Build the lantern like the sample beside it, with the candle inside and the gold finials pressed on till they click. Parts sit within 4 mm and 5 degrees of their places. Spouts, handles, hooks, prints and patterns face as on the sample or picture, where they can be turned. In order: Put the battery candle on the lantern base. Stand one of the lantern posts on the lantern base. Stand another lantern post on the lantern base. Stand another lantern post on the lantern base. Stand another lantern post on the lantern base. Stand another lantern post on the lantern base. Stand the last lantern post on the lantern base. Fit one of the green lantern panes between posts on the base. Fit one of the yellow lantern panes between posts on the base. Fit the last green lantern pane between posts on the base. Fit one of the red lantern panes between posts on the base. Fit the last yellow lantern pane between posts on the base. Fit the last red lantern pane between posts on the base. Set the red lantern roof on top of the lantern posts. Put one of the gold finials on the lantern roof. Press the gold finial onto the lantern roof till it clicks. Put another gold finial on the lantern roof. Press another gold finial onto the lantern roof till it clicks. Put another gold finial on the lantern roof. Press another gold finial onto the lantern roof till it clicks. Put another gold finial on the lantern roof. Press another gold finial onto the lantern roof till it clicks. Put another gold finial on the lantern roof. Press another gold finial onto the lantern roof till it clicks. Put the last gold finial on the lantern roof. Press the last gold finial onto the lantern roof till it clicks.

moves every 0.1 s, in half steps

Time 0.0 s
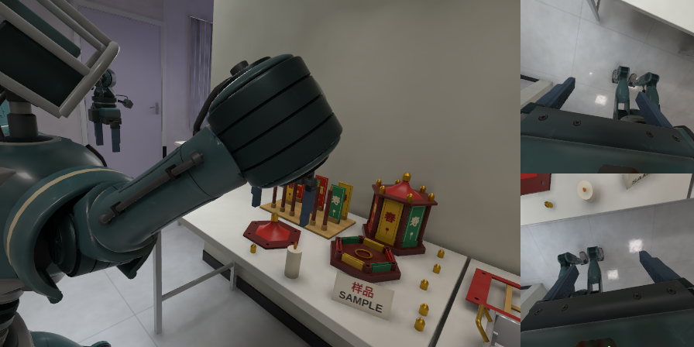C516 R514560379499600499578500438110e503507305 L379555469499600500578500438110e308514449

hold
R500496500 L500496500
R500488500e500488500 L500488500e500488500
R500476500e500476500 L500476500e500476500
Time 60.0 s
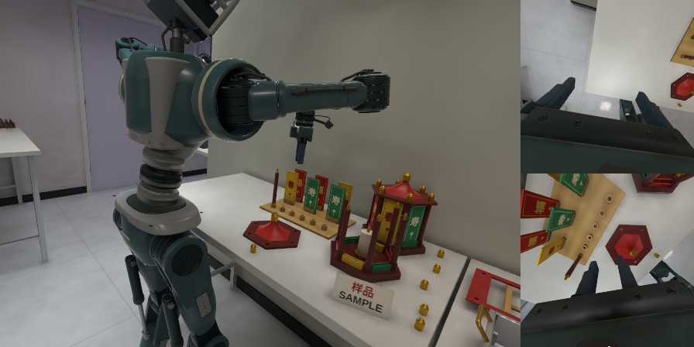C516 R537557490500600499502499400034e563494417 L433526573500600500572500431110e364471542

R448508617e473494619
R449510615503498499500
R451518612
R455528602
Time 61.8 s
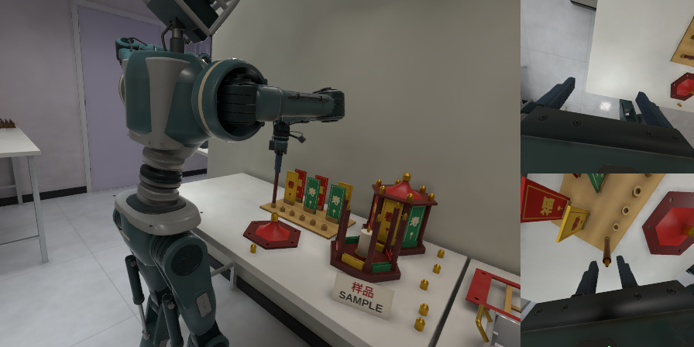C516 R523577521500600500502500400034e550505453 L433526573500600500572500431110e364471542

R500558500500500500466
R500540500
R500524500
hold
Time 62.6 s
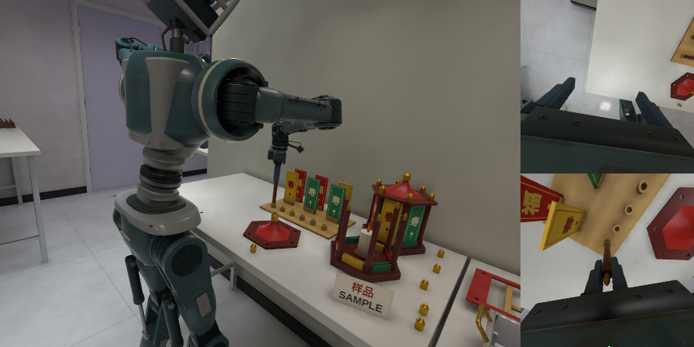C516 R523584521500600500502500400015e549510454 L433526573500600500572500431110e364471542

R523440480
R546432454
R569444431
R584462415e545468405
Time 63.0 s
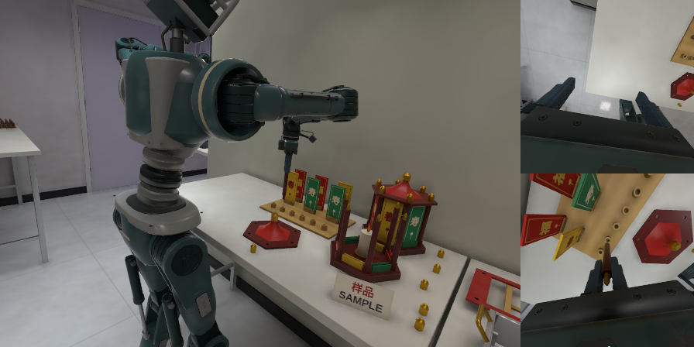C516 R534572511500600500502500400015e556503443 L433526573500600500572500431110e364471542

R593476409
R596482408
R594492407
R596496408
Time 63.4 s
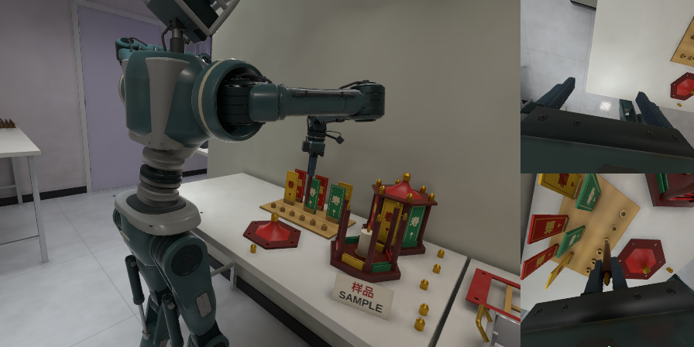C516 R555569492499600500502500400015e563500421 L433526573500600500572500431110e364471542

R594500407
R594500407
R593500406e497498416
R593500406
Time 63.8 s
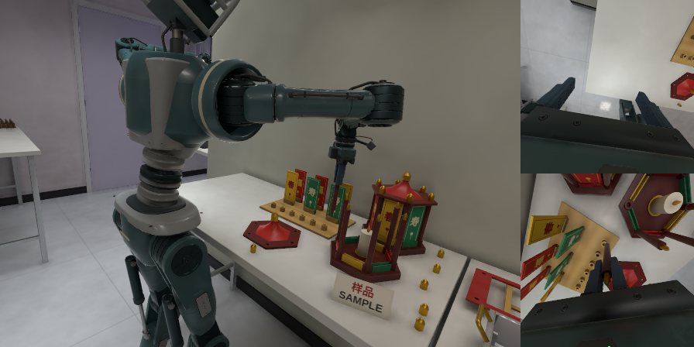C516 R575569472499600500502500400015e565501401 L433526573500600500572500431110e364471542

R592502410
R587508414
R568518432
R545526455
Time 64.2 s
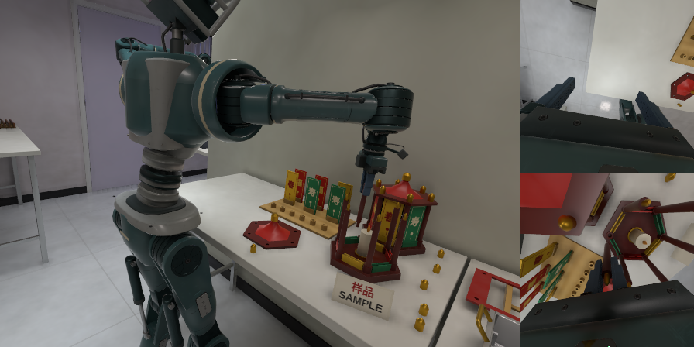C516 R591572456499600500502500400015e563503389 L433526573500600500572500431110e364472542

R521524480
R506518494
R500508500
hold
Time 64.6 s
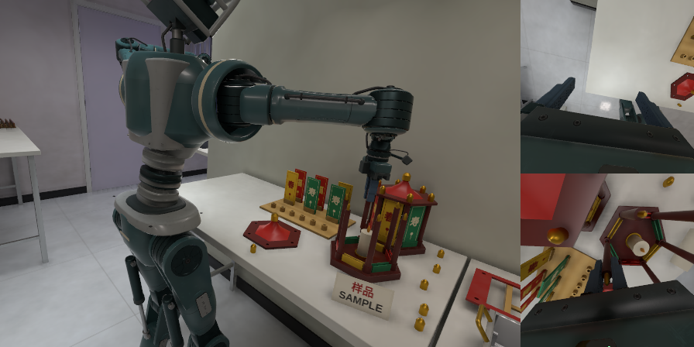C516 R593575455500600500502500400015e563504388 L433526573500600500572500431110e364472542

R499500502
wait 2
R502512501
R504524501498500499500
R504532501
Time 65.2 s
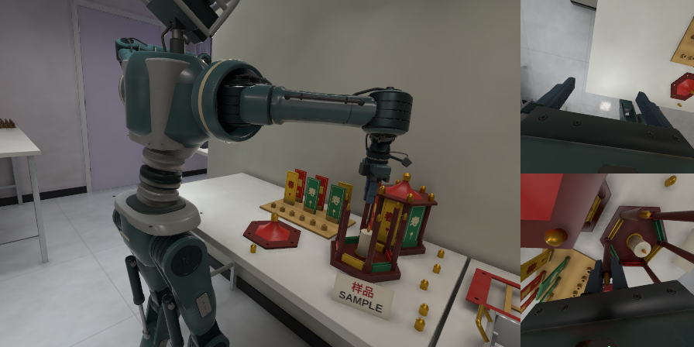C516 R593577455500600499502499400015e563505389 L433526573500600500572500431110e364472542

R502532501
R500532500
R499534497
R499536497
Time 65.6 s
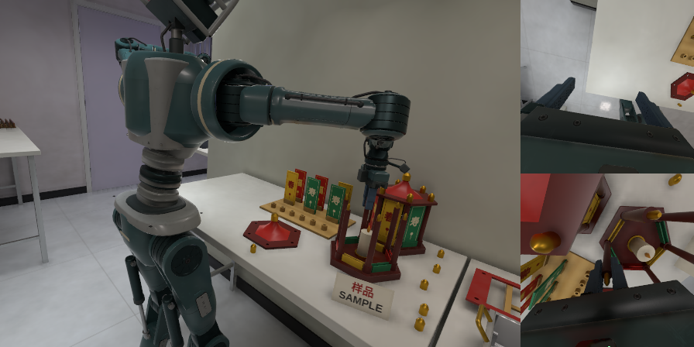C516 R593582455500600499502499400015e563507390 L433526573500600500572500431110e364471542

R499530497
R499526497
hold
hold
R498514499
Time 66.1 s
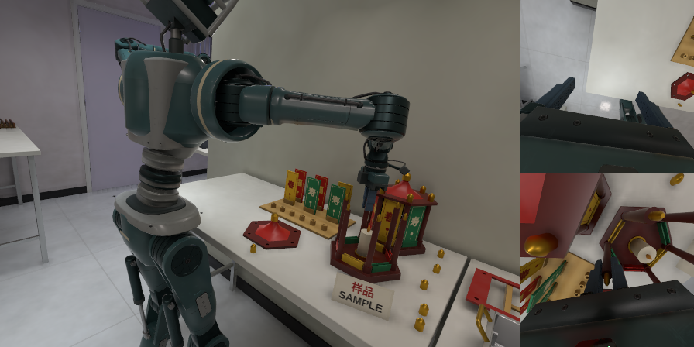C516 R594583455501600499502499400015e563507390 L433526573500600500572500431110e364472542

R498506499499500502519
R498504499
R500500500502500501500
hold
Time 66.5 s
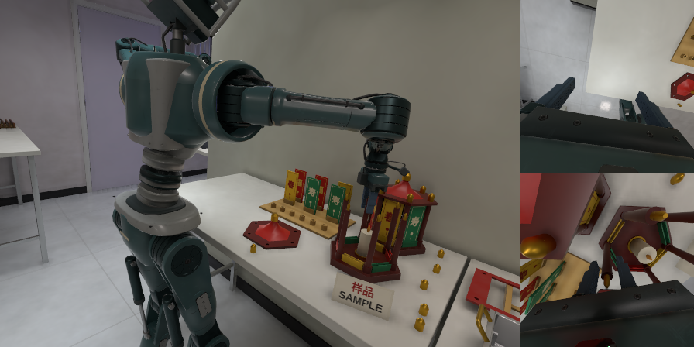C516 R594584455500600499502499400034e563507390 L434526573500600500572500431110e364472542

hold
hold
R500482500e501488498
R500460500e498480496
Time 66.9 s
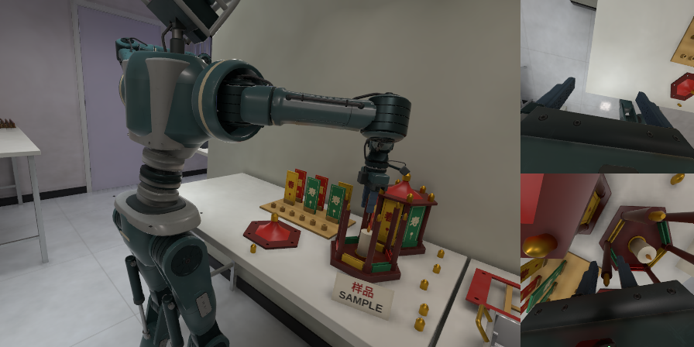C516 R594582455500600499502499400034e563506389 L434526573500600500572500431110e364471542

R500438500
R498426503500502500492
R493420524500510500500
R485426548500522500500
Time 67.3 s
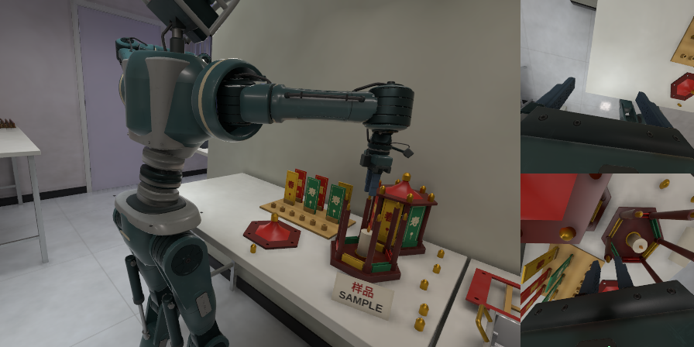C516 R593568457500600500499500400026e563502389 L433526573500600500572500431110e364471542

R477448581500540500500
R472470606500556500500
R467496620499564502500e508488607
R468516618502564501500e502496608
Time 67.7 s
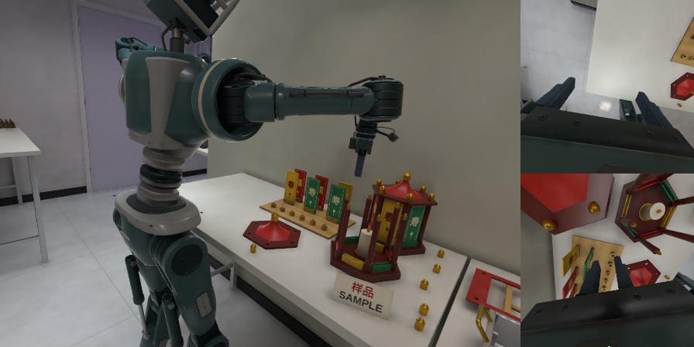C516 R587560477500600499464499407026e565498406 L433526573500600500572500431110e364471542

R470534608503560499500e496508599
R473546593503552499500e491516588
R482552563500534500500
R490550532500516500500
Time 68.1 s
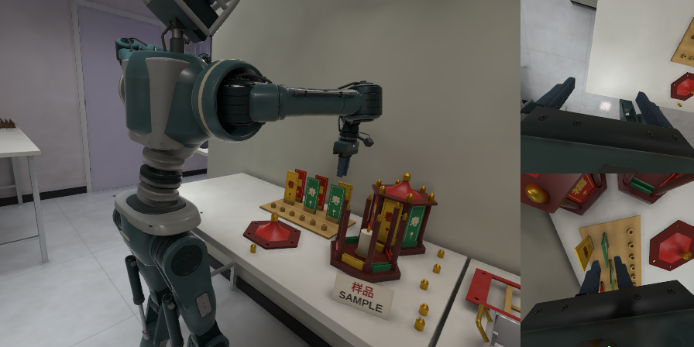C516 R581569496500600499433499426026e563501424 L433526573500600500572500431110e364471542

R498536511503506499500
R499522502
hold
hold
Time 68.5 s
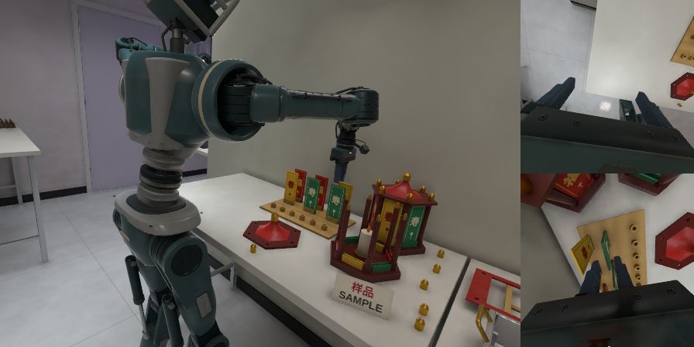C516 R581574497500600501431500427026e563503426 L433526573500600500572500431110e364471542

R501500498
hold
hold
hold
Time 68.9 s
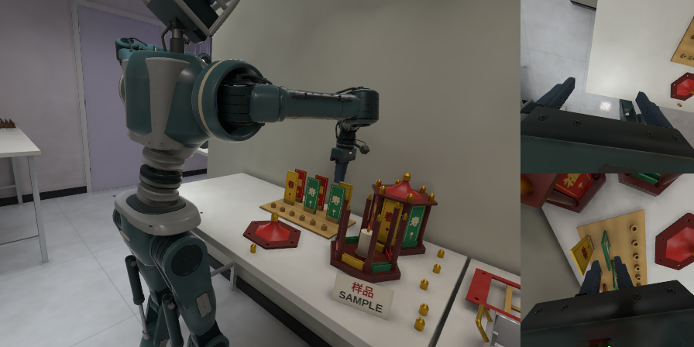C516 R581574497500600501431500427026e563503425 L433526573500600500572500431110e364471542

R502516501497500501500
R503534502
R503550502497498501500
R502554501498498499474
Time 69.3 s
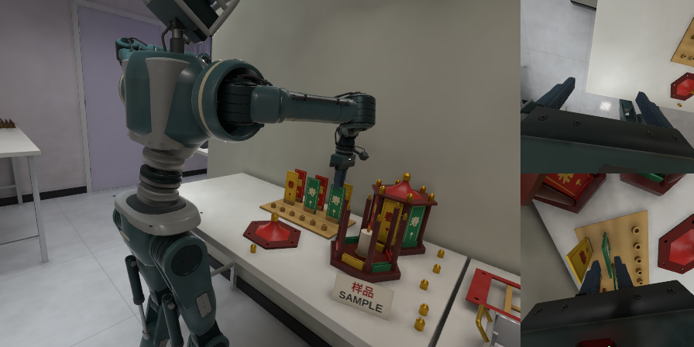C516 R581582497500600499432499427026e562506428 L433526573500600500572500431110e364471542

R500546500500500500500
R500528500
hold
R500502500
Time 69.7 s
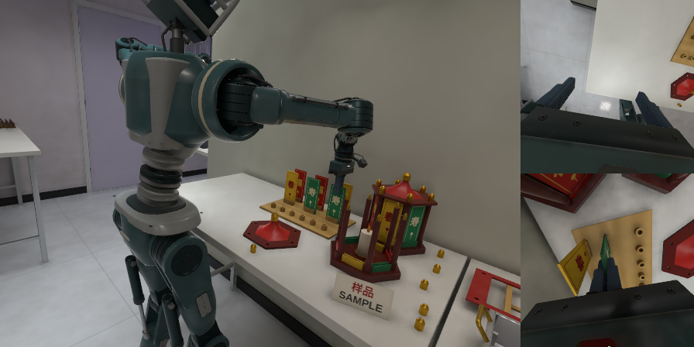C516 R581587497500600499432499427003e562510429 L433526573500600500572500431110e364471542

hold
hold
R500480500
R501456498
R504420491500496500500
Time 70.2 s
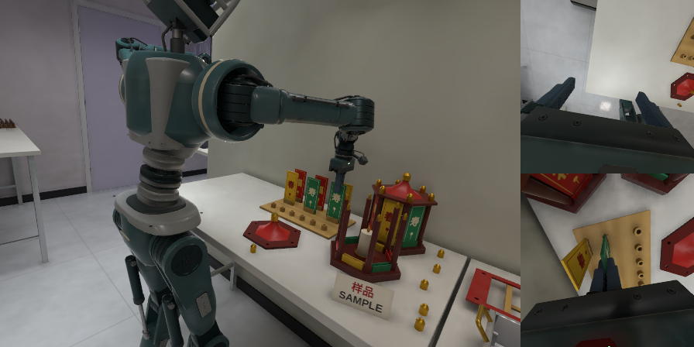C516 R581583497500600499432499427003e562508428 L434526573500600500572500431110e364471542

R508396477500492500500
R514386454500486500500
R520390431500478500500
R522398414499472502500
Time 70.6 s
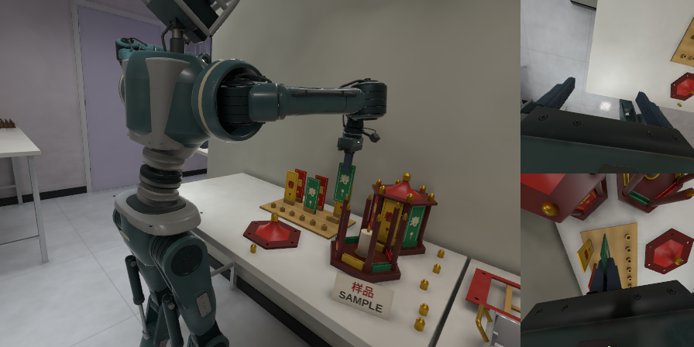C516 R584560488500600499439500420003e564498417 L433526573500600500572500431110e364471542

R519404404499468502500e499462412
R517414396499466502500e494470409
R516420390500466500500e489478406
R517430386500468500500
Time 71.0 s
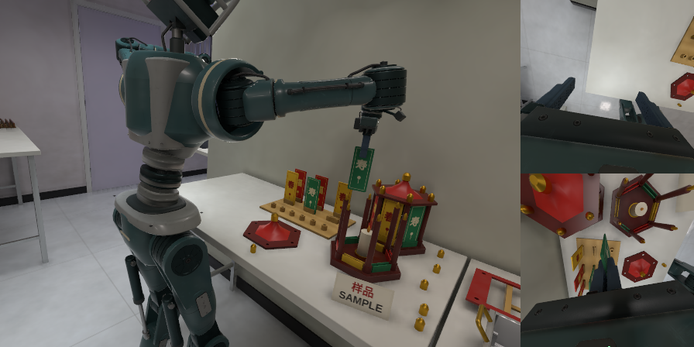C516 R589541467500600500460500408003e563492397 L433526573500600500572500431110e364471542

R517440379498468499500
R517456371497468501500
R516468369499466502500
R516490366499466502500
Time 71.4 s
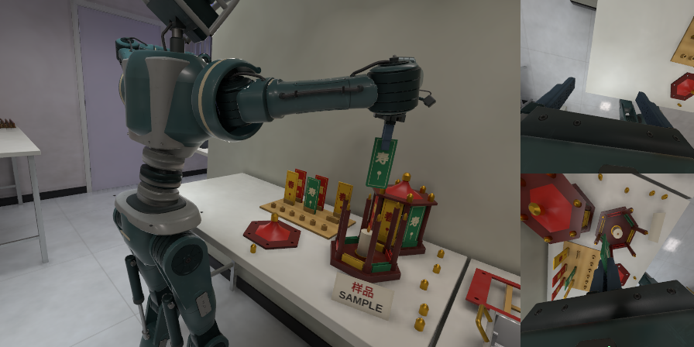C516 R593531441500600500483500402003e558494377 L433526573500600500572500431110e364471542

R518510367500468500500
R516538373498468499500
R514562384497468501500
R508592409497468501500
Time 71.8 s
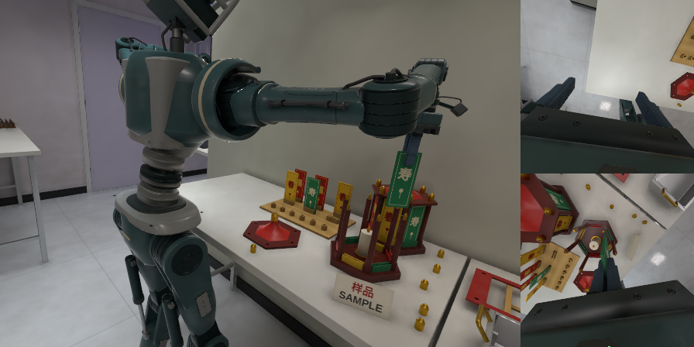C516 R596538415500600500506500400003e550502360 L433526573500600500572500431110e364471542

R504614437500468500500
R498626474500472500500
R495624504500478500500
R493604522500486500500
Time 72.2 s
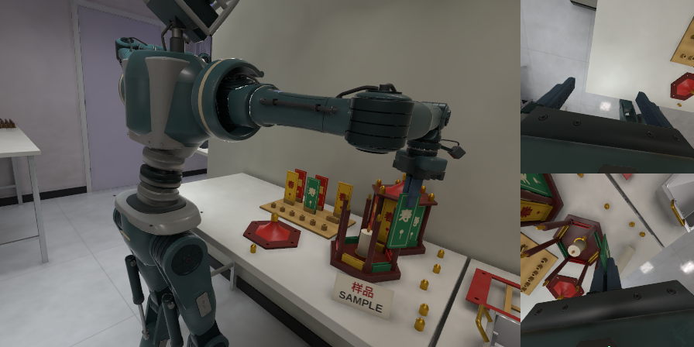C516 R596563407499600499526499403003e545507354 L433526573500600500572500431110e364471542

R493576524
R495546518
R496524509
R499508504
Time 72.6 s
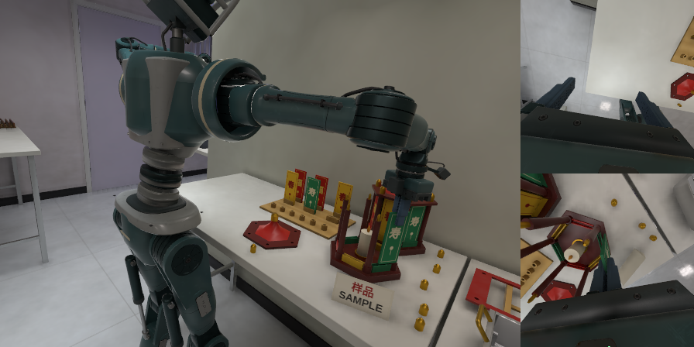C516 R595574411499600499528500404003e546507356 L433526573500600500572500431110e364471542

hold
hold
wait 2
R495506514
R494512527
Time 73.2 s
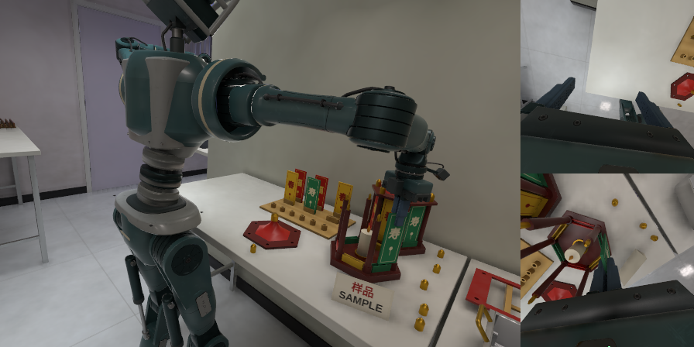C516 R595575412499600500528500404003e547507356 L433526573500600500572500431110e364471542

R493520524
R497524515
R498528506
R499530502
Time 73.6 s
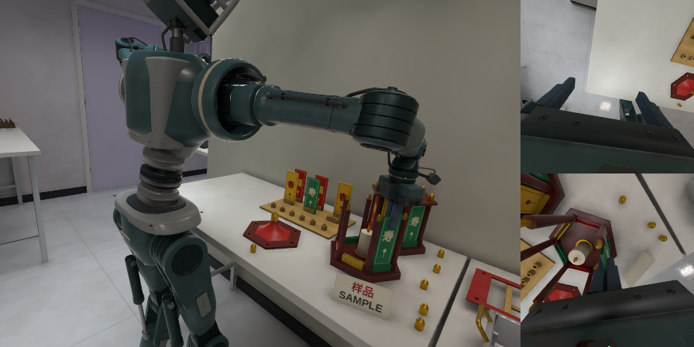C516 R594580416499600499528500404003e549507359 L433526573500600500572500431110e364471542

R500526500
R500520500
R500510500
hold
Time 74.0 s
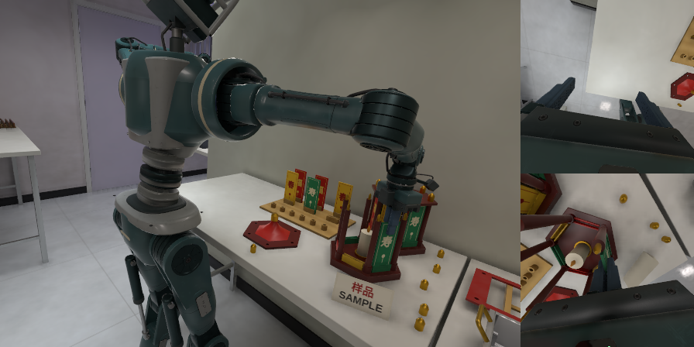C516 R594583416500600499528499404003e550507359 L433526573500600500572500431110e364471542

hold
R500506500500500500512
hold
hold
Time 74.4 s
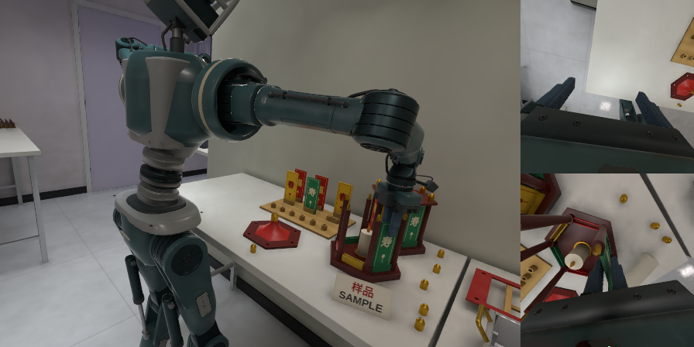C516 R594584416500600499528499404015e550507360 L434526573500600500572500431110e364471542

hold
hold
hold
hold
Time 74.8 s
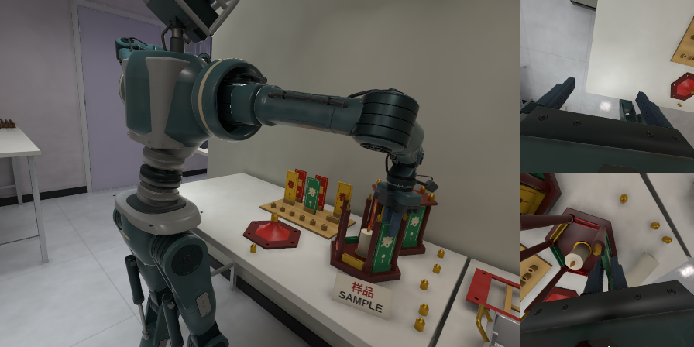C516 R594584416500600499528499404015e550507359 L433526573500600500572500431110e364471542

R501480498500500500511
R500456500
R497434505
R492426516
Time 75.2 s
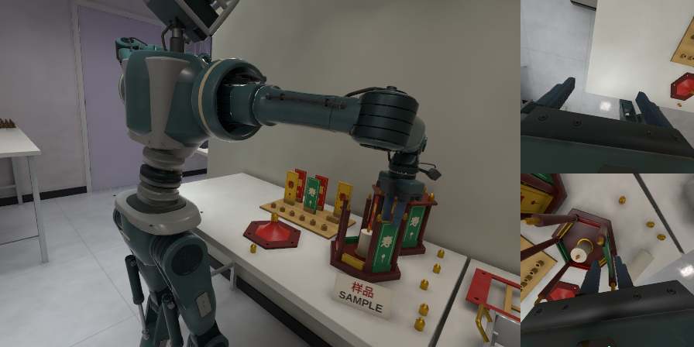C516 R593574416500600499528500404026e548507358 L433526573500600500572500431110e364471542

R476442554500504500500
R459464593500512500500
R449478615499522502500
R445482620499530502500e544482574
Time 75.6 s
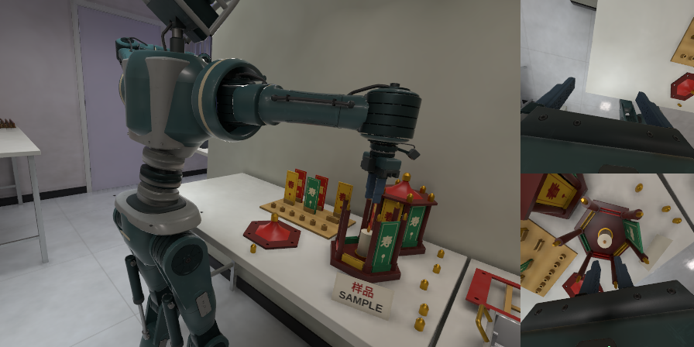C516 R584567435499600499517499402026e554505365 L433526573500600500572500431110e364471542

R444486622500534500500e543478580
R446486623503536499500e540478590
R447486621502538501500e536482597
R447486621502538501500e530482602
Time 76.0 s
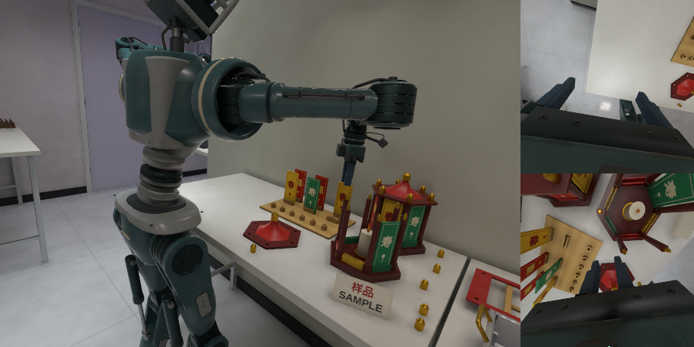C516 R572564461500600499491499400026e562501384 L433526573500600500572500431110e364471542

R449488622500536500500
R450486623500536500500
R452494624502536501500
R455504624503536499500
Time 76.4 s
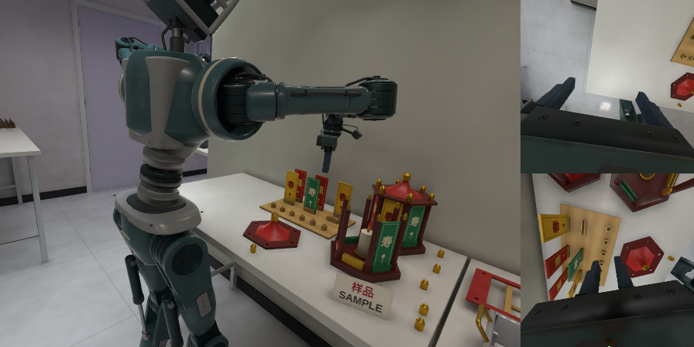C516 R561562487499600499466499406026e565498409 L433526573500600500572500431110e364471542

R453512623503536499500e485496622
R452514624501536498500
R451514622501536498500
R450518621502534501500
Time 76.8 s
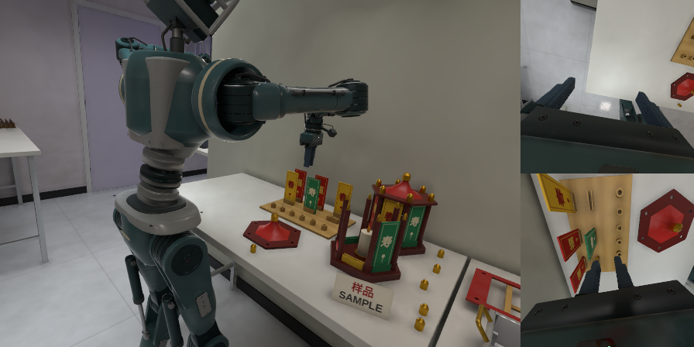C516 R551565512500600499443499418026e559498436 L433526573500600500572500431110e364471542

R451522619502530501500
R455524612501524498500
R465530587501514498500
R479534556
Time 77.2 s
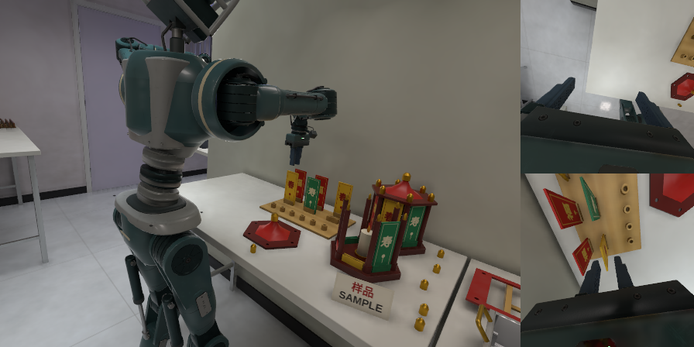C516 R541571533500600499431499427026e546504458 L433526573500600500572500431110e364471542

R495530525
R502520508
R502510501
hold
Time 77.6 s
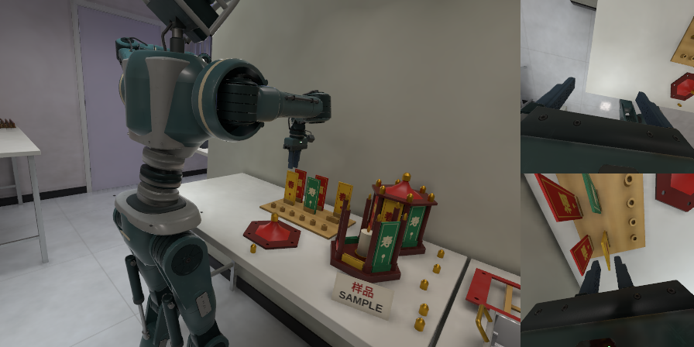C516 R541574535500600500432500427026e542507461 L433526573500600500572500431110e364471542

hold
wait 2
R502514501
R503532502
R502550501
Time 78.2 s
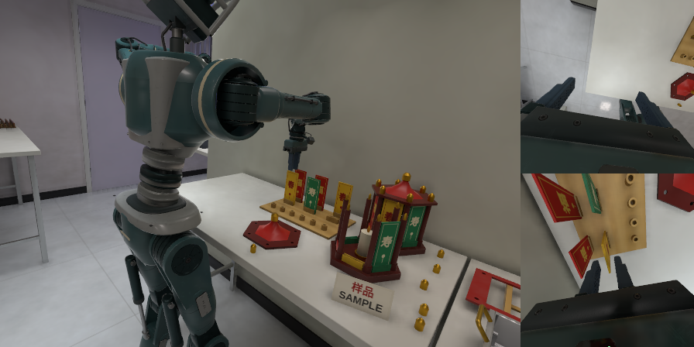C516 R541577535500600500432500427026e542508461 L433526573500600500572500431110e364471542

R502556501500500500474
R500546500
R502526501
R500510500
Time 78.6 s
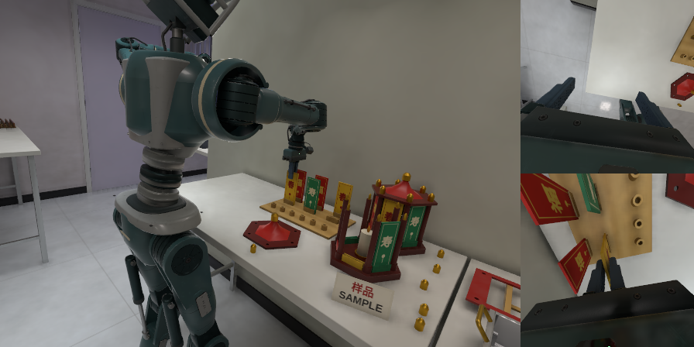C516 R541586535500600499432499427006e541514462 L433526573500600500572500431110e364471542

hold
hold
hold
R502480501
R502460494
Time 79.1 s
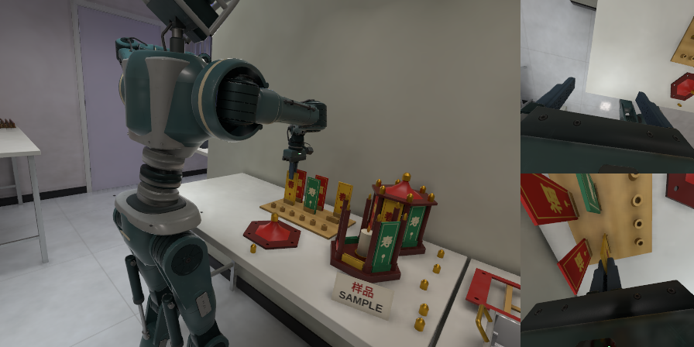C516 R541586535500600500432500427003e541513462 L433526573500600500572500431110e364471542

R505446460
R509448419
R516454387
R517464371
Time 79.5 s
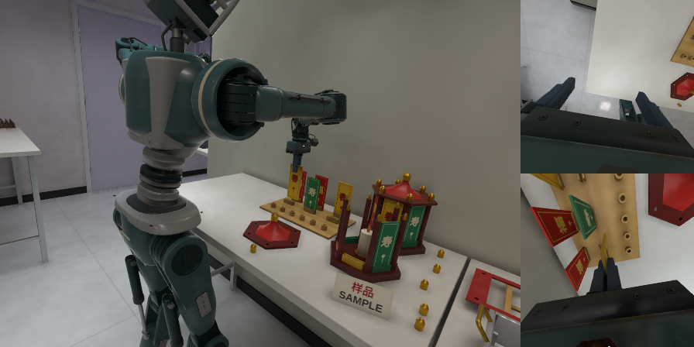C516 R543575521500600500432501427003e553505448 L433526573500600500572500431110e364471542

R517472364e557464372
R514474362
R511476363
R511478363
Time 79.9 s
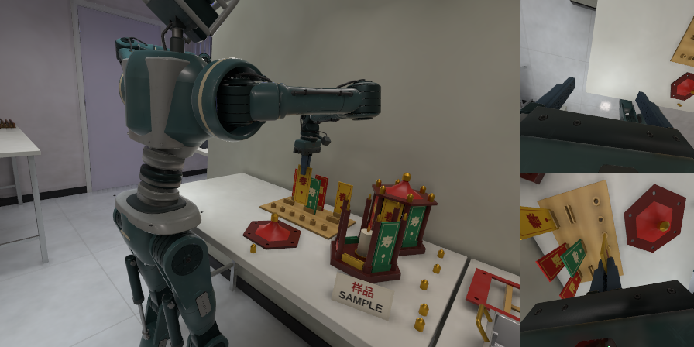C516 R547569493500600500432501427003e563499421 L433526573500600500572500431110e364471542

R511478363
R508478363
R506480362
R506482362
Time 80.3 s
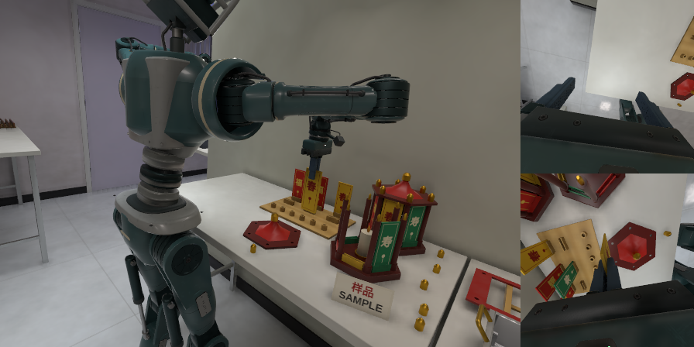C516 R549564465500600500432500427003e563499391 L433526573500600500572500431110e364471542

R509486361
R516490361
R529498365
R544508370497502501500
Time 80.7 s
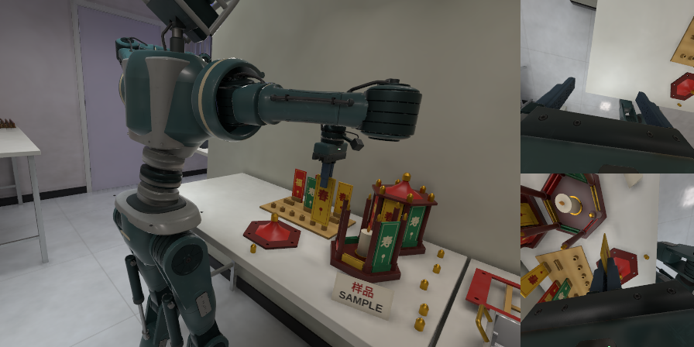C516 R553562436500600500432500427003e551504361 L433526573500600500572500431110e364471542

R564522384
R578534403e439526444
R571546437
R553548471
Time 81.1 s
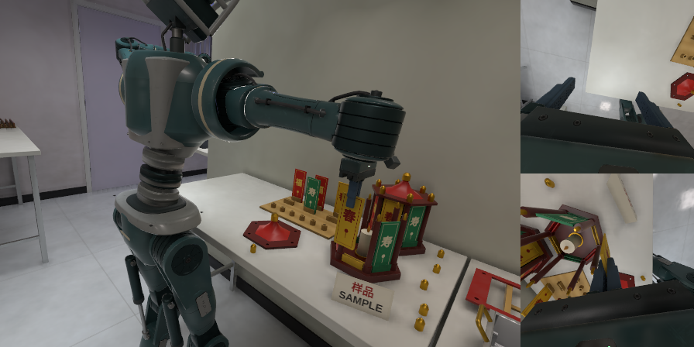C516 R567569417499600500431499428003e539510348 L433526573500600500572500431110e364471542

R530538491
R513522502
R503510502
hold
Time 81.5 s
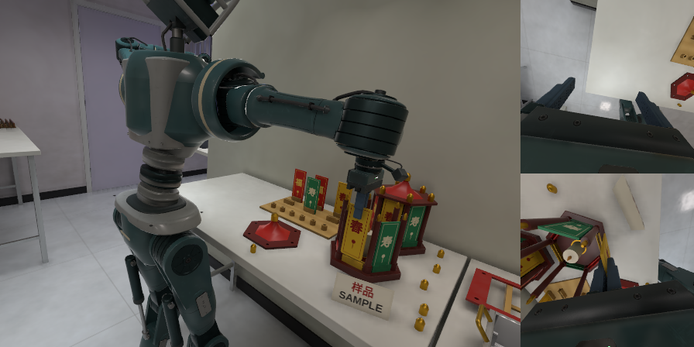C516 R572574416499600499431499428003e540509349 L433526573500600500572500431110e364471542

R500500500
hold
hold
R511504512
R521510522500498500500
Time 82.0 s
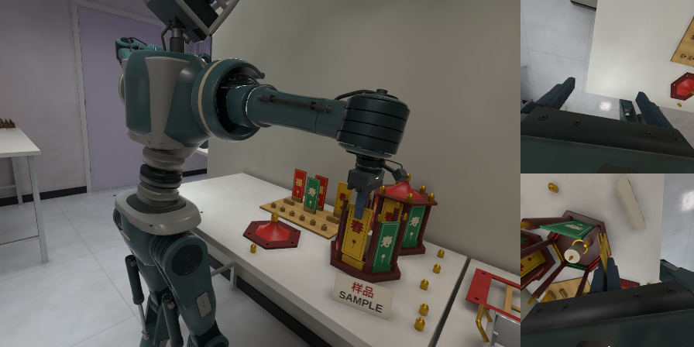C516 R573575418499600499431499428003e541509350 L433526573500600500572500431110e364471542

R521520522
R514526515
R507528507
R503530502
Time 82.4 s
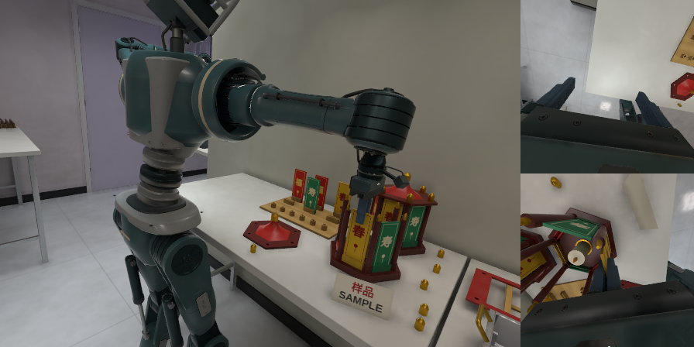C516 R576580421499600499432499427003e545508354 L433526573500600500572500431110e364471542

R500528500
R500520500
R500510500
hold
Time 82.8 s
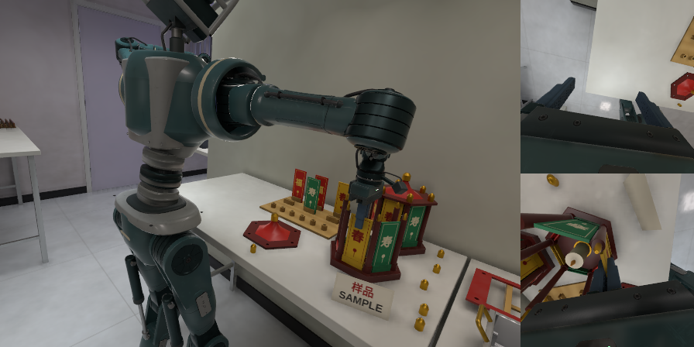C516 R576583421500600499432499427003e546508355 L433526573500600500572500431110e364471542

hold
R500506500502500501512
hold
hold
hold
